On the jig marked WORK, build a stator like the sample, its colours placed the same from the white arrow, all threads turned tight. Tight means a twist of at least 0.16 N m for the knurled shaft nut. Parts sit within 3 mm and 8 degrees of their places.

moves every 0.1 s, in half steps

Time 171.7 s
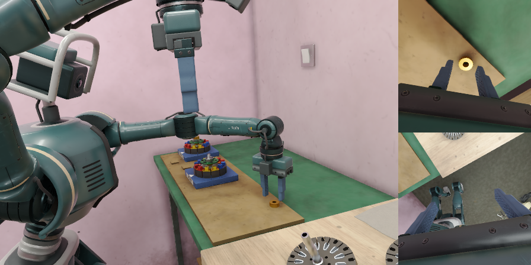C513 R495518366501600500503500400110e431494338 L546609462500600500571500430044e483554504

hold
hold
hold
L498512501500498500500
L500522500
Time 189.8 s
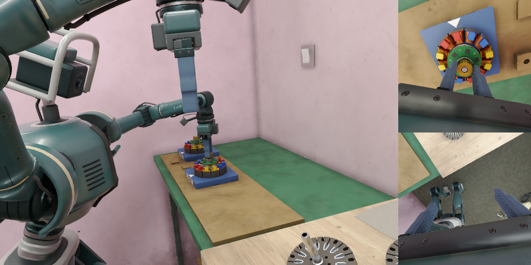C513 R495518366501600500503500400110e431493338 L500592531500600500524500597029e436553567

hold
hold
L500500500500500500511
hold
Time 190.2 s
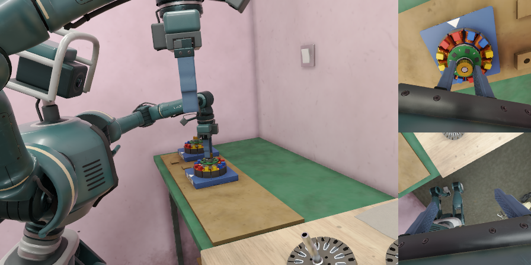C513 R495518366501600500503500400110e431493338 L500592531500600500525500597038e436553567

hold
hold
L500500500500482500500e499490498
L500500500500442500500
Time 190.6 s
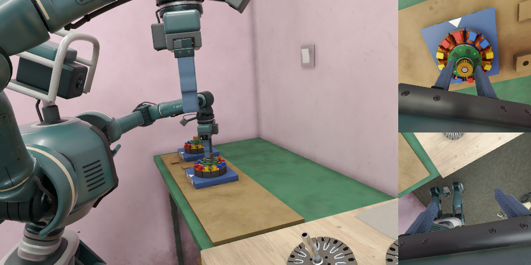C513 R495519366501600500503500400110e431494338 L500592531500600500516500599040e436552567

L501500502500406500500
L501500502500392500500
L500502500500390500500
L499500498500388500500
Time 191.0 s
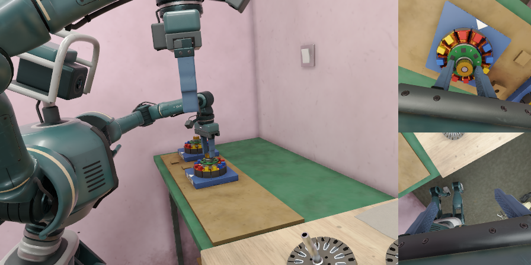C513 R495518366501600500503500400110e431494339 L500592531500600500451500587040e436552567

L500500500500388500500
L500500500500388500500
L500500500500390500500e500494500
L500500500500390500500
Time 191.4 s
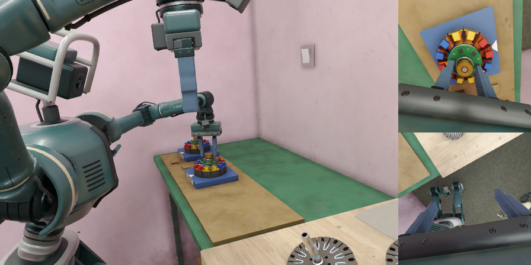C513 R495518366501600500503500400110e431494338 L500592531500600500403500525040e436552567

L500500500500390500500
L500502500500388500500
L500500500500388500500
L500500500500390500500
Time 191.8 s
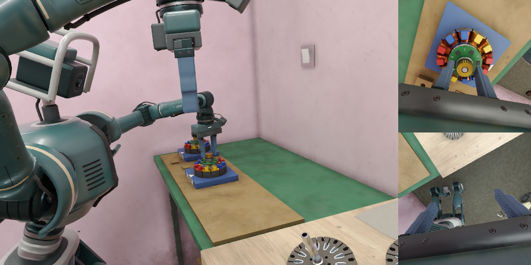C513 R495518366501600500503500400110e431493338 L500592531500600500420500440040e436552567

L500500500500390500500e500496500
L500500500500388500500
L500500500500388500500
L500500500500390500500
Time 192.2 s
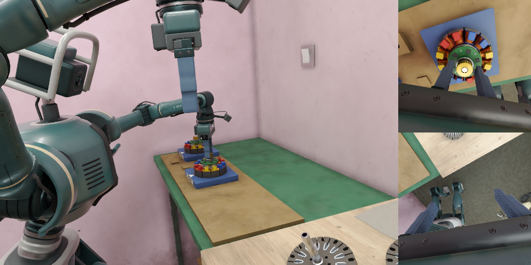C513 R495518366501600500503500400110e431493338 L500592531500600500478500402040e436551567

L500500500500388500500e497494499
L500500500500388500500
L500498500500388500500
L500500500500388500500
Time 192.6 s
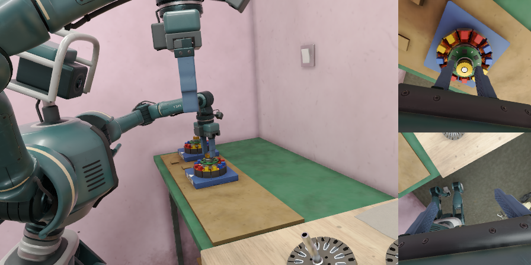C513 R495518366501600500503500400110e431494338 L500592531500600500563500422040e435551567

L500502500500388500500
L500500500500390500500
L500500500500390500500
L500500500501390502500e502494499
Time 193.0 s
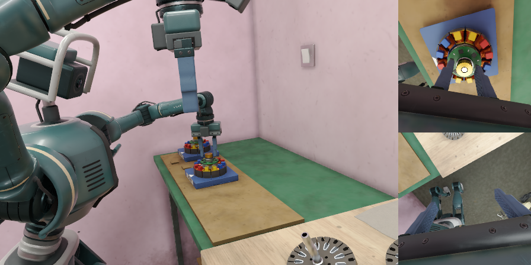C513 R495518366501600500503500400110e431494338 L500592531500600500600500491040e435551567

L500500500501388502500
L500498500500388500500
L500500500500406500500
L500500500500446500500
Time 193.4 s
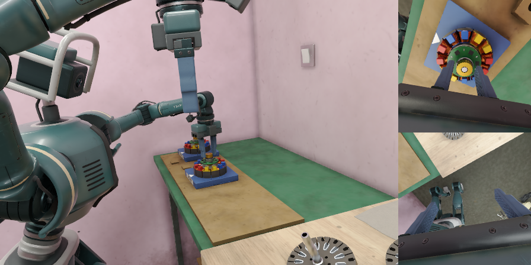C513 R495518366501600500503500400110e431493338 L500592531500600500581500558040e436551567

hold
hold
L500500500500500500460
hold
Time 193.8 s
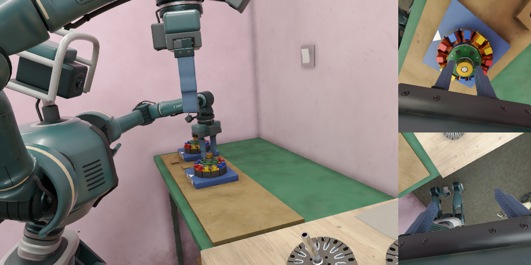C513 R495518366501600500503500400110e431493338 L500592531500600500579500561034e436551567

hold
hold
hold
hold
L501500502500504500500
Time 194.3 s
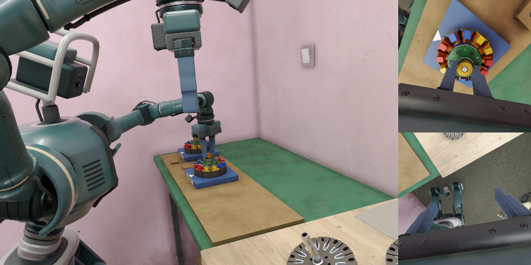C513 R495518366501600500503500400110e431493338 L500592531500600500579500561028e436551567

L501500502500536500500
L501500502500578500500
L501500502500604500500
L501500502500612500500e500498500
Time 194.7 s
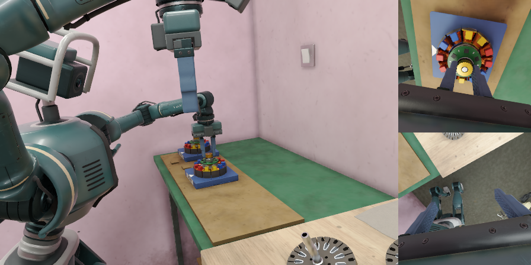C513 R495518366501600500503500400110e431493338 L500592531500600500600500509028e436551567

L501500502500612500500
L501500502500612500500
L501500502500612500500
L501500502500614500500
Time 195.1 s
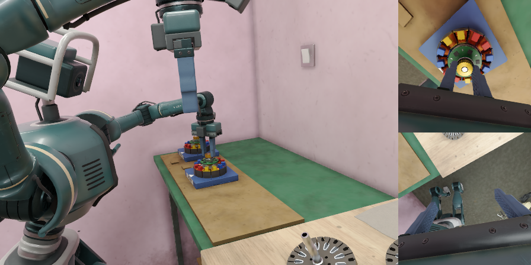C513 R495518366501600500503500400110e431493338 L500592531500600500576500435028e436551567

L501500502500612500500e497494499
L501500502500612500500
L501500502500612500500
L501500502500610500500
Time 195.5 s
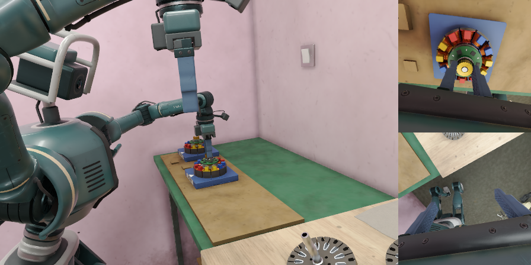C513 R495518366501600500503500400110e431494339 L500592531500600500506500400028e435551567

L503500501500588500500
L503500501500560500500
L503500501500542500500
L502500499500538500500
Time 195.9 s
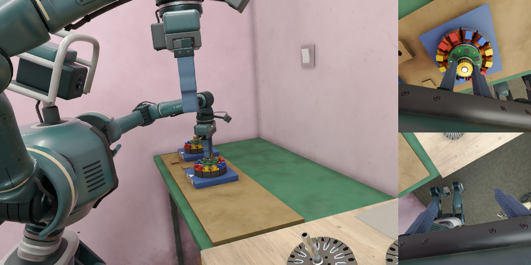C513 R495518366501600500503500400110e431494339 L500592531500600500463500407028e436551567

L502500499500536500500
L502500499499538498500
L502500499499562498500
L502500499500590500500e498496501
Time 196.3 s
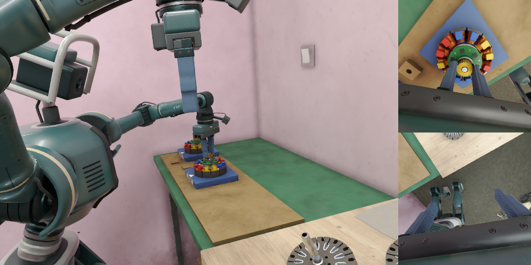C513 R495518366501600500503500400110e431494339 L500592531500600500438500422028e436552567

L502500499500606500500
L502500499500610500500
L500500500500610500500
L500500500498612501500
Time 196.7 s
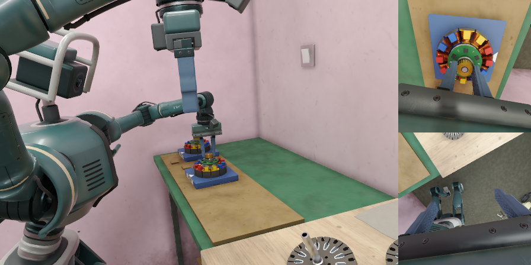C513 R495518366501600500503500400110e431493338 L500592531500600500400500498028e436552567

L500500500498612501500
L500500500500612500500e502498499
L500500500500612500500
L500500500500612500500
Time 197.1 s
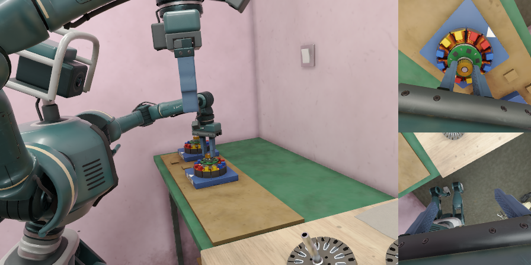C513 R495518366501600500503500400110e431493338 L500592531500600500429500570028e436552567

L500500500500612500500
L500500500500612500500
L500500500500610500500e499494498
L500500500500610500500
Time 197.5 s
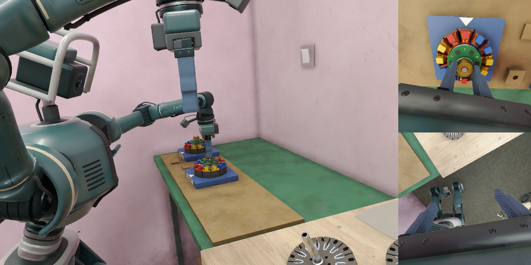C513 R495518366501600500503500400110e431493338 L500592531500600500501500600028e436552567

L500500500500576500500
L500500500501534502500
hold
L500500500500500500500
hold
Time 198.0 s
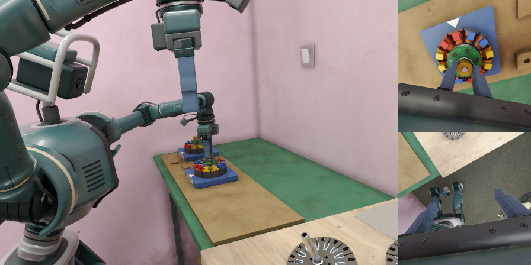C513 R495518366501600500503500400110e431494338 L500592531500600500525500597028e436552567

L500500500500500500511
hold
hold
hold
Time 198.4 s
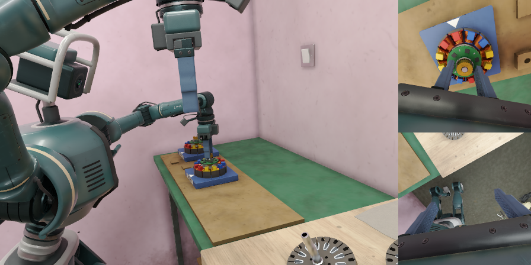C513 R495518366501600500503500400110e431494338 L500592531500600500525500597039e436552567

L500500500500496500500
L500500500500464500500
L498500501500420500500
L500500500500396500500
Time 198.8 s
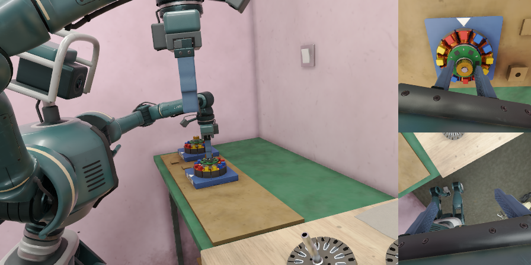C513 R495518366501600500503500400110e431494338 L500592531500600500498500600039e436552567

L500500500500390500500
L500500500500390500500
L500500500502388499500e500496500
L500500500502388499500
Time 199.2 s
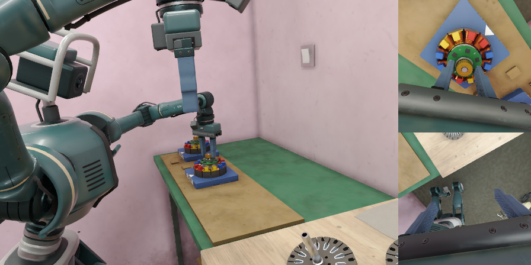C513 R495518366501600500503500400110e431493338 L500592531500600501421500561039e436552567

L500500500500388500500
L500502500500388500500
L500500500500388500500e500496500
L500500500500390500500
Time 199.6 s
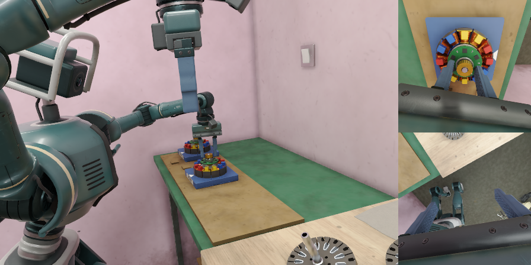C513 R495518366501600500503500400110e431493338 L500592531500600500401500485039e436552567

L500500500500388500500
L500502500500390500500
L500500500500388500500
L500498500502388499500e497492499
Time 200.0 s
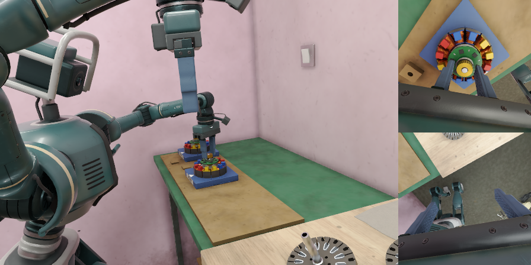C513 R495518366501600500503500400110e431493338 L500593531500600500442500419039e436552567

L500498500502388499500
L500500500500390500500
L500500500500390500500
L500500500500388500500
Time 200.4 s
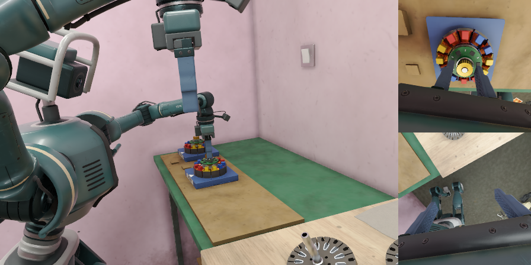C513 R495518366501600500503500400110e431493338 L500592531500600500518500402039e436551567

L500500500500388500500
L500500500500390500500
L500500500502390499500
L500500500502388499500e500496500
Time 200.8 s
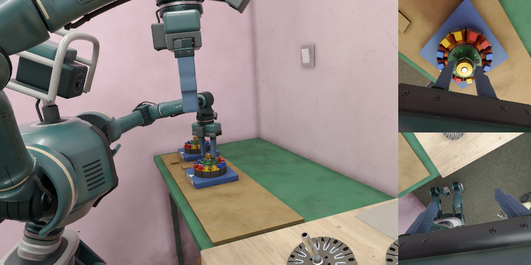C513 R495518366501600500503500400110e431493338 L500592531500600501583500444039e436552567

L500500500500388500500
L500500500500388500500
L500502500500388500500
L500500500500390500500e497492499
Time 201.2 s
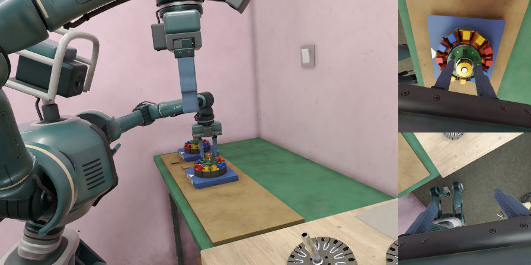C513 R495518366501600500503500400110e431493338 L500593531500600501598500521039e436551567

L500500500500390500500
L500498500500424500500
L500500500500468500500
L500500500500494500500
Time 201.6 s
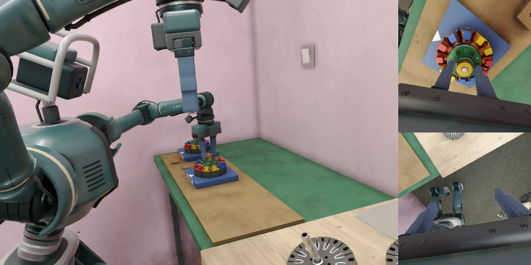C513 R495518366501600500503500400110e431494338 L500592531500600501579500561039e435550567

hold
L500500500500500500460
hold
hold
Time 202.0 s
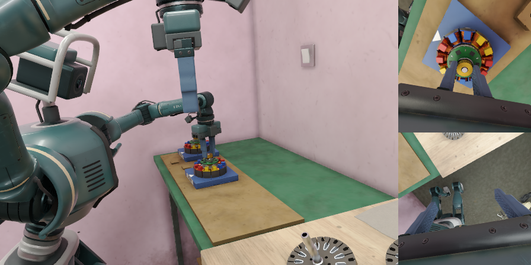C513 R495518366501600500503500400110e431494338 L500592531500600501579500561029e435550567

hold
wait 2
L500500500500504500500
L500500500500536500500
L500500500500578500500
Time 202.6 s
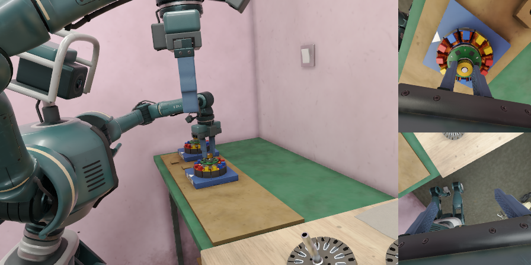C513 R495518366501600500503500400110e431494338 L500592531500600500581500558028e435550567

L500500500500604500500
L500500500500610500500
L500500500498612501500
L500500500498612501500
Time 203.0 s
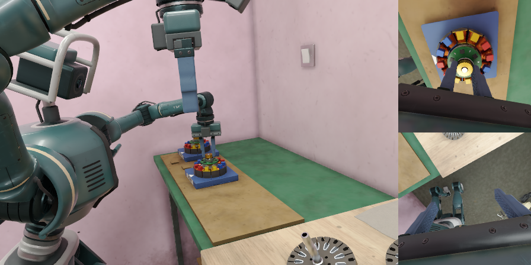C513 R495518366501600500503500400110e431494338 L500592531500600500598500479028e435551567

L500500500500610500500e500498500
L500500500500612500500
L500500500500612500500
L500500500500612500500
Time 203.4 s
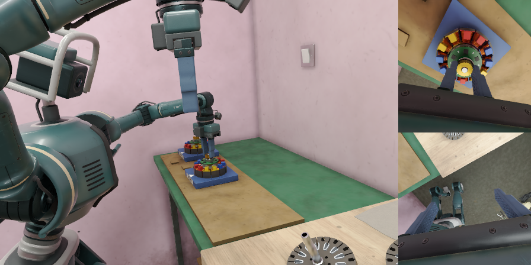C513 R495518366501600500503500400110e431493338 L500592531500600500553500415028e435551567

L500500500500612500500
L500500500500612500500e502498499
L500500500500610500500
L500500500500612500500
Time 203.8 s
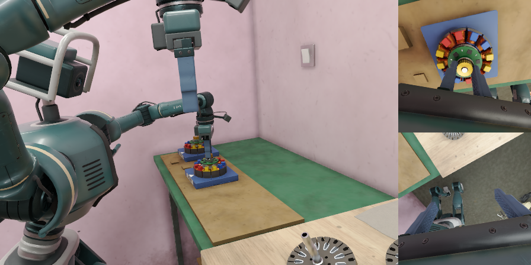C513 R495518366501600500503500400110e431493338 L500593531500600500476500403028e435551567

L500500500500612500500
L500500500500612500500e502498499
L500500500500612500500
L500500500500612500500
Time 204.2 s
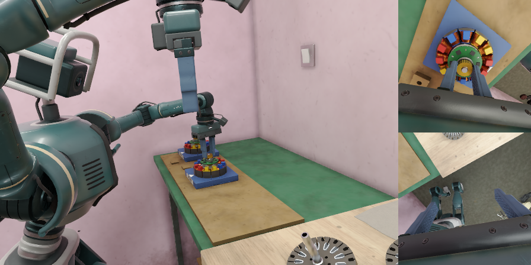C513 R495518366501600500503500400110e431493338 L500593531500600500414500450028e435552567

L500500500500612500500
L500500500500610500500
L500500500500612500500e499494498
L500500500500612500500
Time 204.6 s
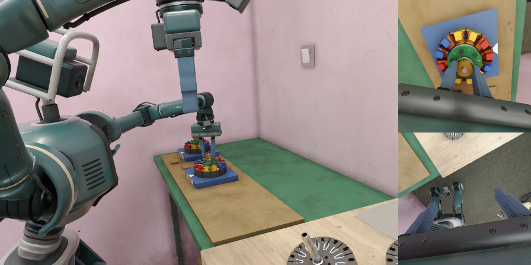C513 R495518366501600500503500400110e431493338 L500593531500600500404500528028e435552567

L500500500500610500500
L500500500500610500500
L500500500500612500500
L500500500500612500500
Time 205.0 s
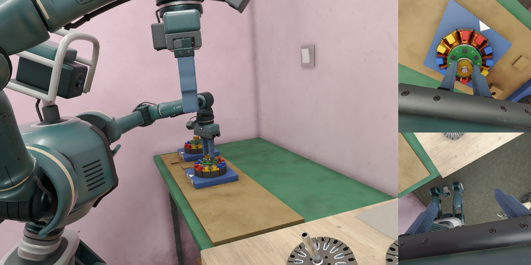C513 R495518366501600500503500400110e431493338 L500593531500600500453500588028e435552567

L500500500500612500500
L500500500500610500500e502498499
L500500500500576500500
hold
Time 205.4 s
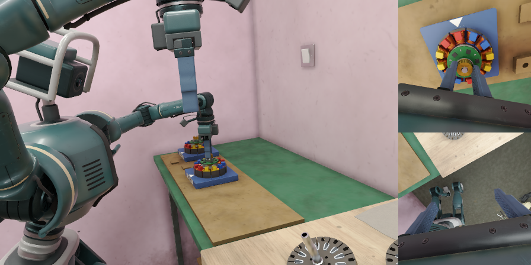C513 R495518366501600500503500400110e431493338 L500593531500600500518500598028e436552567

L500500500500506500500
hold
L500500500500500500512
hold
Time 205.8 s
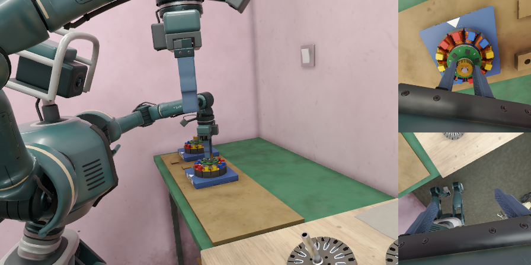C513 R495518366501600500503500400110e431493338 L500593531500600500524500597036e436552567

hold
hold
L500500500500498500500
L500500500500466500500
L500500500500424500500
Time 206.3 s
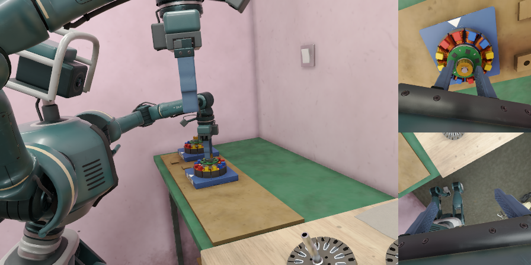C513 R495518366501600500503500400110e431493338 L500593531500600500516500599040e436552567

L500500500500398500500
L500500500500392500500
L500500500500392500500e497492499
L500500500500392500500
